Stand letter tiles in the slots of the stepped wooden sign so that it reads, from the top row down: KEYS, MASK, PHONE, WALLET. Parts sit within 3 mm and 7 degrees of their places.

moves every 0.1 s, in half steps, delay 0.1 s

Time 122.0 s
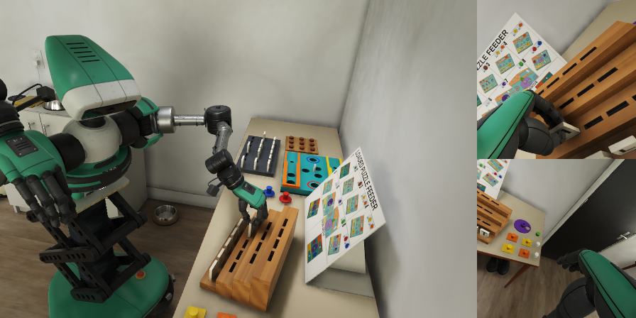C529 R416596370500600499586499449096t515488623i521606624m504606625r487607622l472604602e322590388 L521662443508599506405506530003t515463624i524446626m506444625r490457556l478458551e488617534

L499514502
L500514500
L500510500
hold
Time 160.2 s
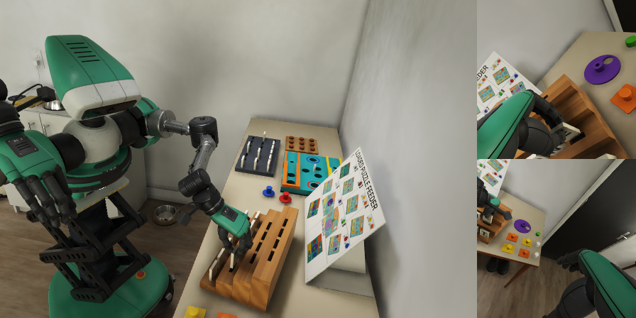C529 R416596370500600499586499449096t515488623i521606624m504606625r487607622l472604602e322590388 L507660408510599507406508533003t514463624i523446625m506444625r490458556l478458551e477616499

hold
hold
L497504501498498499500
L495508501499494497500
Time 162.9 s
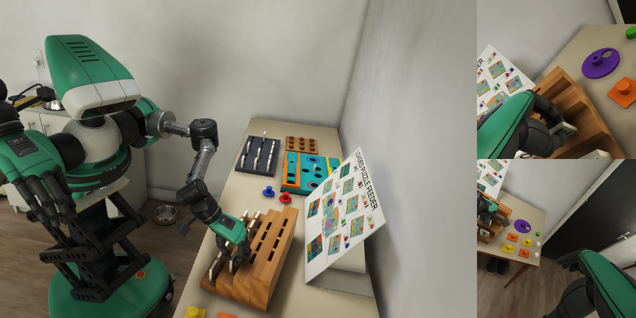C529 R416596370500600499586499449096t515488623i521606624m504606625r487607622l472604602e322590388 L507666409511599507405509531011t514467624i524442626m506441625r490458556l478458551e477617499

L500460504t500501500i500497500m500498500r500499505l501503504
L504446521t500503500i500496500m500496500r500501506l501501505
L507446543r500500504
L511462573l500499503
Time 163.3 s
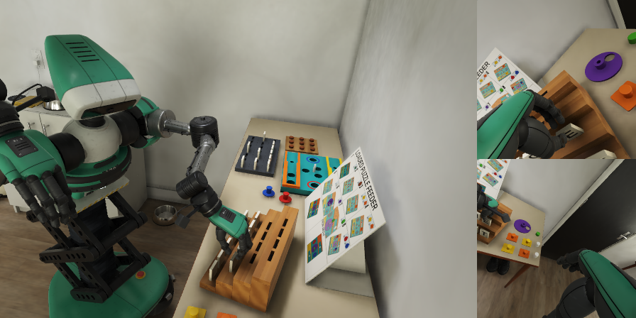C529 R416596370500600499586499449096t515488623i521606624m504606625r487607622l472604602e322590388 L507657411511599507405509531017t515469624i524437625m506437625r490459563l478461556e479613503

L515482599501498503500r500500502l500500502e537486595
L517494610e534490605
L516496611e526494607
L516496611502498501500r500501501l501500501
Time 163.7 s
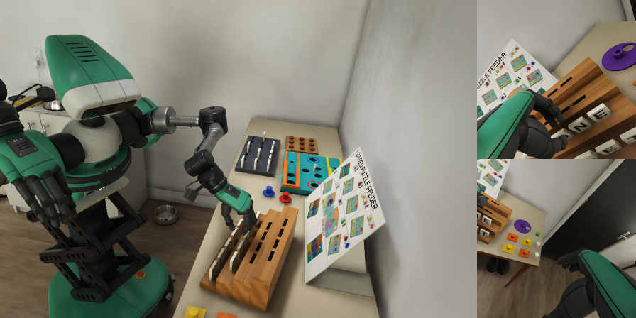C529 R416596370500600499586499449096t515488623i521606624m504606625r487607622l472604602e322590388 L510653432511599506405509530019t515470624i524436625m506436625r490459565l478461559e486611525

L516496611
L516498611502498501500
L516498611501496503500
L516498611e484506604
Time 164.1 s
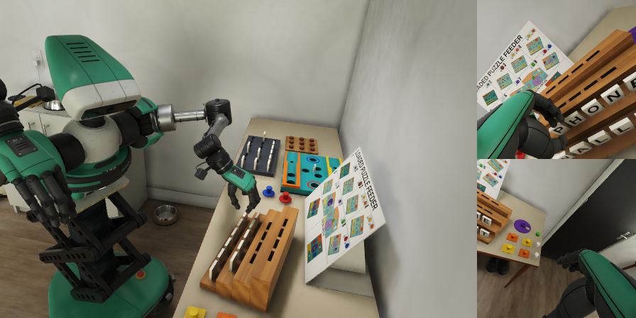C529 R416596370500600499586499449096t515488623i521606624m504606625r487607622l472604602e322590388 L514652455511599506405509529019t515470624i524436625m506436625r490460566l479461560e487613548

L517500610e476506602
L516500609502498501500e469512602
L515500610502496501500e462518598
L517498610502496501500e454516596
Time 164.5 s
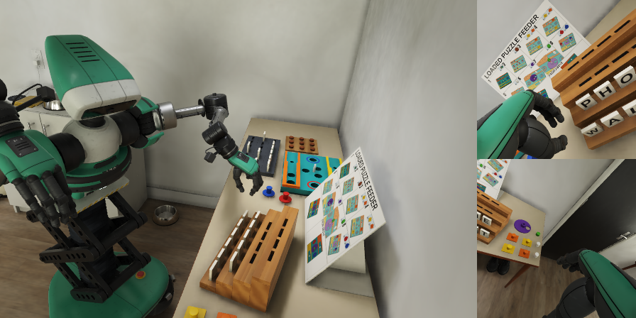C529 R416596370500600499586500449096t515488623i521606624m504606625r487607622l472604602e322590388 L517652478510599507404508527019t515470624i524436625m506436625r490460566l479461560e480616570

L517500610502496501500e448514586
L517500610502496501500
L517500610502496501500
L516502609501496503500
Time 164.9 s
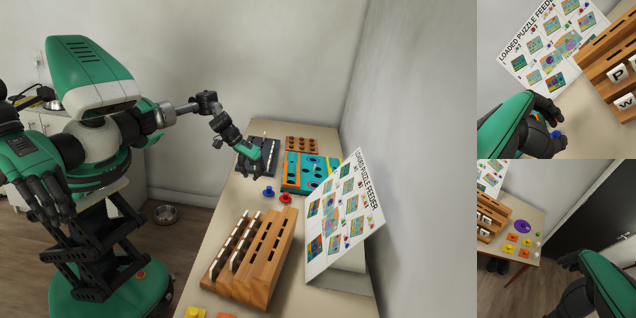C529 R416596370500600499586499449096t515488623i521606624m504606625r487607622l472604602e322590388 L521652502510599508403508524019t515470624i524436625m506436625r490460566l479461560e468620588

L516502609
L517502610500498500500
L517502610500496500500
L517502610
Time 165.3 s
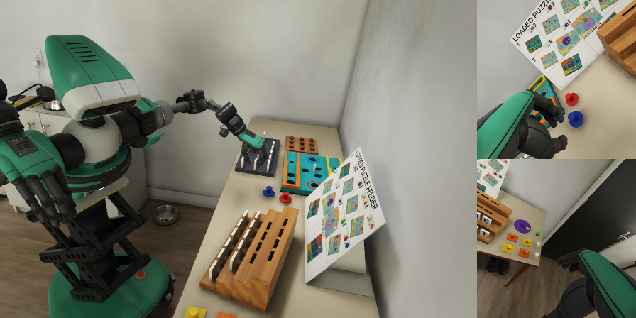C529 R416596370500600499586499449096t515488623i521606624m504606625r487607622l472604602e322590388 L524653525509599508403507523019t515470624i524436625m506436625r490460566l479461560e452624601

L517502610502496501500e436522535
L517504610
L518504608500498500500
L517506610500498500500
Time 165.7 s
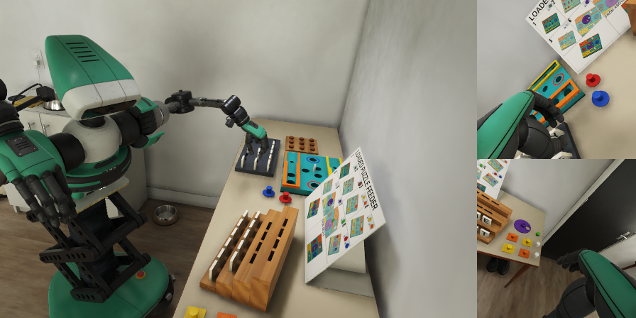C529 R416596370500600499586499449096t515488623i521606624m504606625r487607622l472604602e322590388 L528654549508599508402506520019t515470624i524436625m506436625r490460566l479461560e438628607

L517506610e456516512
L516506609500498500500e463516508
L517508607500498500500e472512505
L514520596501498498500
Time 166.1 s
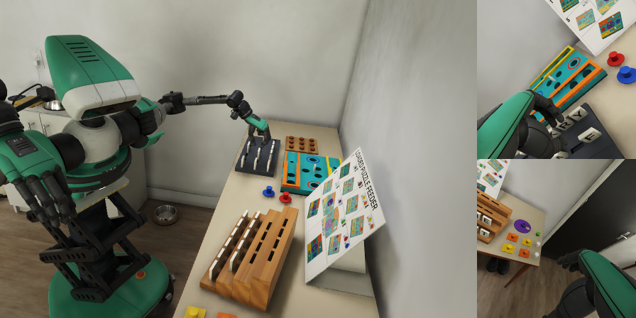C529 R416596370500600499586499449096t515488623i521606624m504606625r487607622l472604602e322590388 L531655572508599508402506519019t515470624i524436625m506436625r490460566l479461560e430631609

L512536579
L507544548
L501550522
L499534506
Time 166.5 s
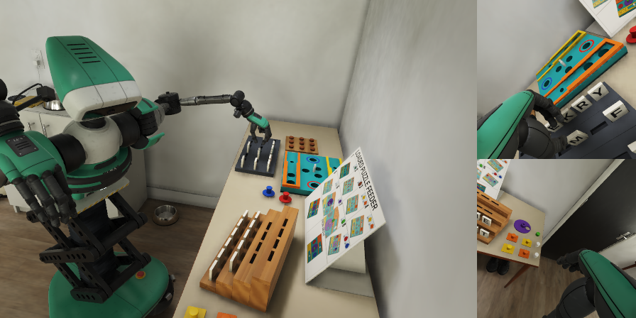C529 R416596371500600499586499449096t515488623i521606624m504606625r487607622l472604602e322591389 L534663586508599508402507519019t515470624i524436625m506436625r490460566l479461560e426632609

hold
hold
hold
L503512499
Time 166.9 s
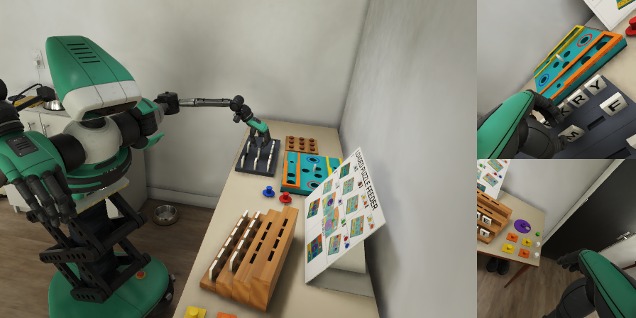C529 R416596370500600499586499449096t515488623i521606624m504606625r487607622l472604602e322591388 L533666586509599508402507519019t515470624i524436625m506436625r490460566l479461560e426632609

L504528500500498500500t500497500i500503500m500502500e503508499
L503534499t500495500i500505500m500505500
L501530498500500500500t500495500i500505500
L500524500t500495500i500506500m500505500
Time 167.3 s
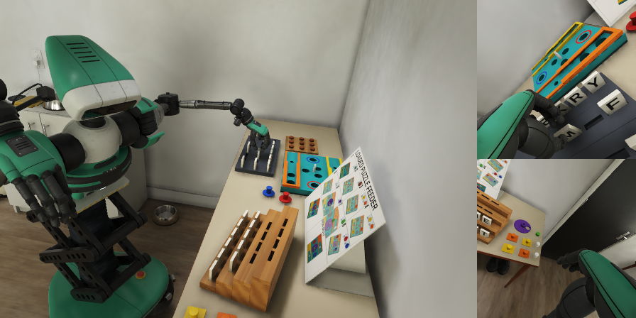C529 R416596371500600499586499449096t515488623i521606624m504606625r487607622l472604602e322590388 L534671586508599508402507518013t515467624i524440626m506439625r490460566l479461560e426633609

L500512500t500495500i500506500m500505500
Lt500495500i500506500m500505500
Lt500499500i500502500m500501500
Lt501493497i499503498m500502498l500500499
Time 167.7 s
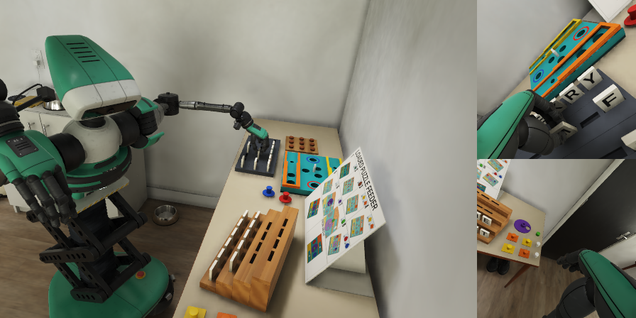C529 R416596370500600499586499449096t515488623i521606624m504606625r487607622l472604602e322590388 L534674586508599509402507518005t514464625i524445626m506444626r490460566l479461560e426633609

Lt502487495i498505497m500504497r500500497l500500497
Lt502484494i498507497m500506497
Lt502486495r500500497l501500497
Lr500500497l501499498
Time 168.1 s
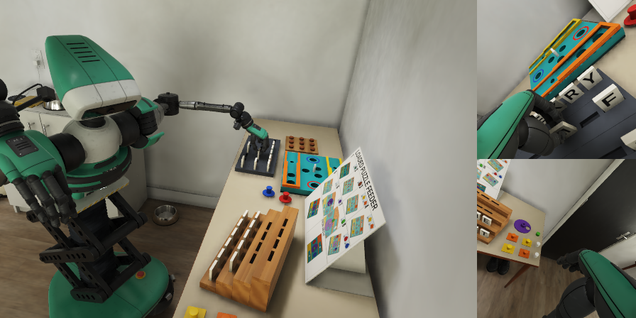C529 R416596370500600499586499449096t515488623i521606624m504606625r487607622l472604602e322590388 L534674586508599509402507518003t515462624i524444625m507443625r490460563l479461557e426633609

Ll501499498
L500496500r500500497l500500498
L500476500
L501452498r500499497l500500498
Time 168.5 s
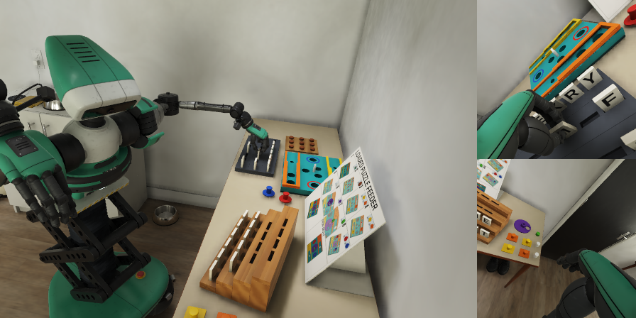C529 R416596370500600499586499449096t515488623i521606624m504606625r487607622l472604602e322590388 L534673586508599509402507518003t515462624i524444626m507443625r490460560l479460554e426632609

L501428491
L500414477e520494498
L500430444r500499498l500499498e531496495
L500454417
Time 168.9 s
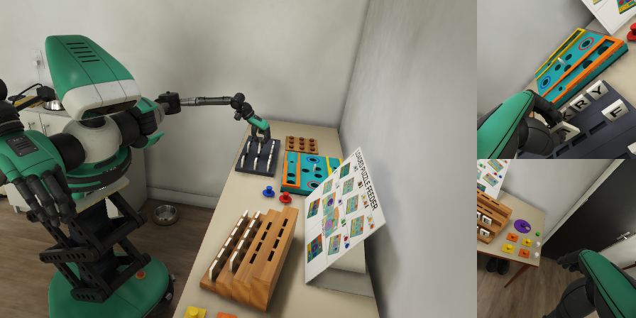C529 R416596371500600499586499449096t515488623i521606624m504606625r487607622l472604602e322590388 L534658583509599508402507518003t515462624i524444626m507443625r490459558l479460553e430631609

L499474398500502500500
L500480392r499499499l500499500
L500484389500504500500
L498484388
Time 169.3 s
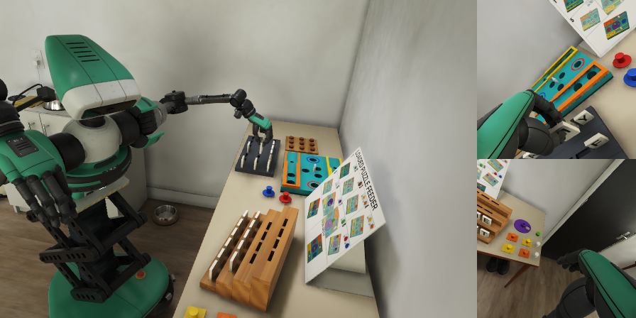C529 R416596370500600499586500449096t515488623i521606624m504606625r487607622l472604602e322590388 L534652561509599509402507519003t515462624i524444626m507443625r490458556l478458551e439628606

L500484389500504500500
L500486389
L500486389500504500500
L498486388498506499500
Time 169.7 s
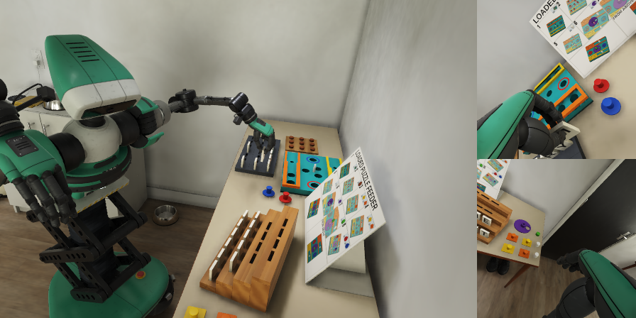C529 R416596370500600499586499449096t515488623i521606624m504606625r487607622l472604602e322590388 L534649537509599509403507522003t515462624i524444626m507443625r490458556l478458551e454623599

L500486389
L500488389500504500500
L500488389500504500500e568478435
L500488389498504499500e561472431
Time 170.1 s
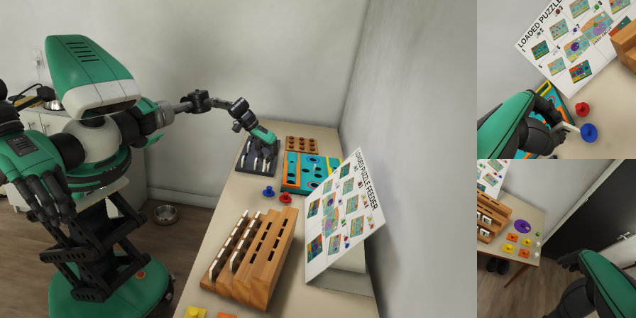C529 R416596371500600499586499449096t515488623i521606624m504606625r487607622l472604602e322590388 L534647513509599508403507525003t515462624i524444626m507443625r490458556l478458551e469620587

L500488389498504499500
L499490391500504500500
L500490389500504500500
L500490389498504499500
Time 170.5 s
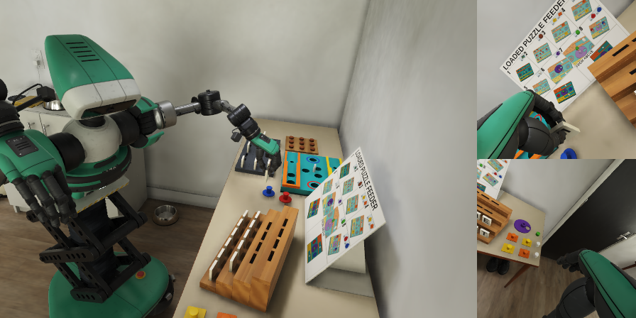C529 R416596370500600499586499449096t515488623i521606624m504606625r487607622l472604602e322590388 L534644489509599507404507527003t515462624i524444626m507443625r490458556l478458551e480615569

L500490389499504497500e534478406
L500490389499504497500e527478402
L500490389e520480398
L499494391498502499500
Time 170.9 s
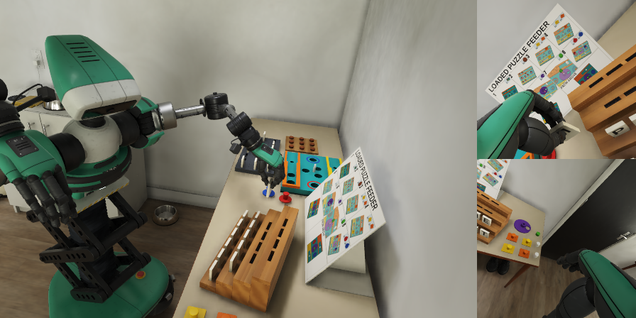C529 R416596370500600499586499449096t515488623i521606624m504606625r487607622l472604602e322590388 L534643465510599507405507530003t515462624i524444626m507443625r490458556l478458551e486610548

L498508404
L499524421
L502540453
L501548482
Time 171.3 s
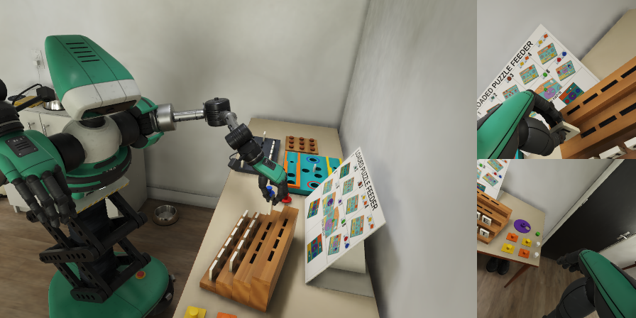C529 R416596370500600499586499449096t515488623i521606624m504606625r487607622l472604602e322590388 L534646446510599507405507531003t515462624i524444626m507443625r490458556l478458551e487612533

L499534497m499507497r500499500
hold
hold
hold
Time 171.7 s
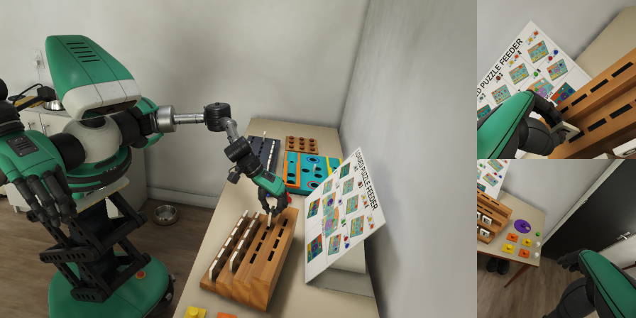C529 R416596371500600499586499449096t515488623i521606624m504606625r487607622l472604602e322590388 L534651445510599506405508531003t515462624i524444626m506444625r490457556l478458551e487614533

L497508501500506500500
L497514501498508499500
L497510501498506499500
hold
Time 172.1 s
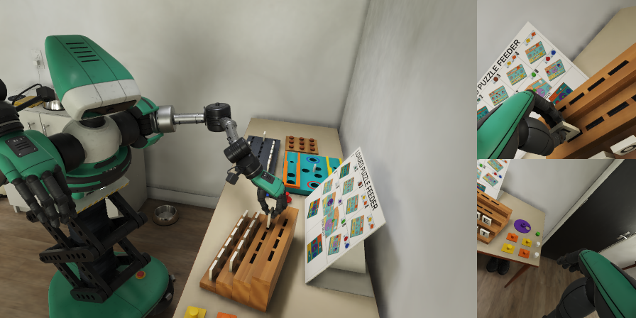C529 R416596370500600499586499449096t515488623i521606624m504606625r487607622l472604602e322590388 L534653445511599505406508534003t515462624i524444626m506444625r490457556l478458551e487615534

hold
L499502502e500494500
L501506503
L502510501
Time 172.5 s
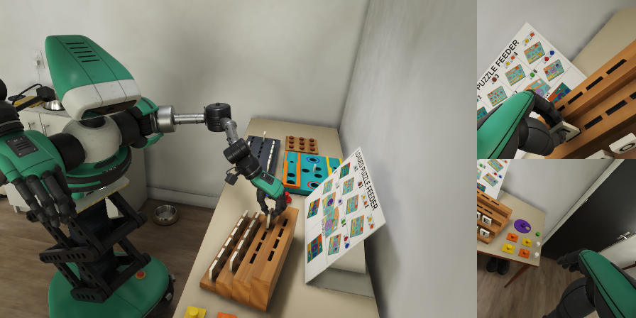C529 R416596370500600499586499449096t515488623i521606624m504606625r487607622l472604602e322590388 L534654445511599505407509534003t515462624i524444626m506444625r490457556l478458551e487614535

L500514500
L498516499
L497516501
L499508502501500498500
